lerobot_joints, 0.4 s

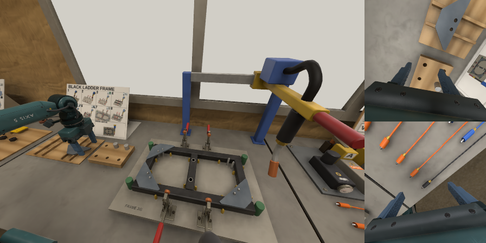R joints 103 126 -99 129 -95 96 -147, 192 -496 73, 1 0 -100, -50 -87 0, 110. L joints 102 78 -106 86 -87 87 -76, 428 508 74, -1 -1 -100, 99 12 -1, 68. Torso joints 376. Base. Camera 117 17 463, 83 16 -54, 19 -98 0
{"right_j1.pos": 103.2, "right_j2.pos": 125.5, "right_j3.pos": -98.6, "right_j4.pos": 128.5, "right_j5.pos": -94.8, "right_j6.pos": 95.8, "right_j7.pos": -146.9, "right_grip.pos": 100, "left_j1.pos": 102.2, "left_j2.pos": 78.5, "left_j3.pos": -105.9, "left_j4.pos": 86.4, "left_j5.pos": -86.7, "left_j6.pos": 86.7, "left_j7.pos": -75.8, "left_grip.pos": 62, "t1.pos": 376.1, "forward.pos": 0.0, "left.pos": 0.0, "turn_left.pos": 0.0}

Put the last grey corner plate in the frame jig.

{"right_j1.pos": 103.2, "right_j2.pos": 125.5, "right_j3.pos": -98.4, "right_j4.pos": 128.6, "right_j5.pos": -94.7, "right_j6.pos": 95.9, "right_j7.pos": -146.9, "right_grip.pos": 100, "left_j1.pos": 101.8, "left_j2.pos": 73.5, "left_j3.pos": -110.0, "left_j4.pos": 61.9, "left_j5.pos": -83.1, "left_j6.pos": 84.1, "left_j7.pos": -102.1, "left_grip.pos": 62, "t1.pos": 375.2, "forward.pos": 0.0, "left.pos": 0.0, "turn_left.pos": 0.0}
